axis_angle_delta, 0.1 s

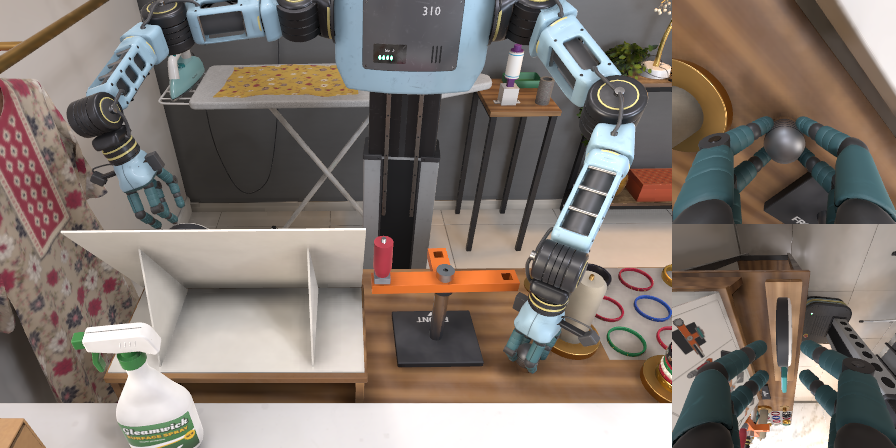R 414 -458 212, -4 34 -94, -99 -11 0, 34, tips 19 -25 132, 19 25 131, -19 25 131, -19 -25 131. L 548 241 32, 0 0 -100, 78 -63 0, 22, tips 19 19 130, 19 -18 130, -19 -19 130, -19 20 130. Base. Camera 1148 -25 780, -78 -11 -61, -12 99 -2

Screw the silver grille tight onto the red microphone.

right position: 0.0 0.0 0.0; gripper: 3.4; thumb: 0.0 0.0 0.0; index: 0.0 0.0 0.0; middle: 0.0 0.0 0.0; ring: 0.0 0.0 0.0
left position: 0.0 0.0 1.0; rotation: -0.93 0.34 0.12 0.1; gripper: 0.6; thumb: 0.0 -0.4 -0.1; index: 0.0 0.7 -0.2; middle: 0.0 0.8 -0.3; ring: 0.0 -1.0 -0.3
